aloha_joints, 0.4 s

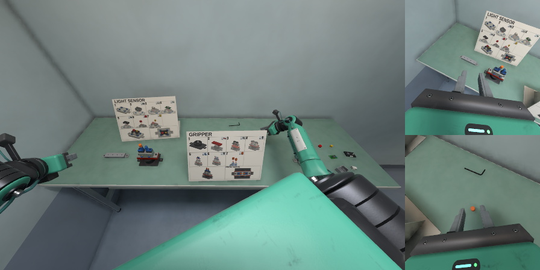R joints 5 43 23 69 -108 69 -58, 557 -673 960, 62 26 -74, 37 -93 -1, 36. L joints 37 63 -37 132 -142 73 50, 573 298 1213, 75 -8 -65, -11 -99 0, 28. Torso joints 836. Base. Head -24 47. Camera 127 -34 1626, 62 -28 -73, -41 -91 0
[0.645, 1.101, -0.647, 2.301, -2.473, 1.280, 0.879, 0.25, 0.084, 0.753, 0.393, 1.205, -1.885, 1.202, -1.012, 0.32, 0.836, 0.000, 0.000, 0.000, -0.427, 0.823]

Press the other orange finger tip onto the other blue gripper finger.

[0.644, 1.102, -0.647, 2.302, -2.474, 1.279, 0.880, 0.25, 0.107, 0.717, 0.370, 1.121, -1.891, 1.151, -1.087, 0.32, 0.836, 0.000, 0.000, 0.000, -0.427, 0.822]
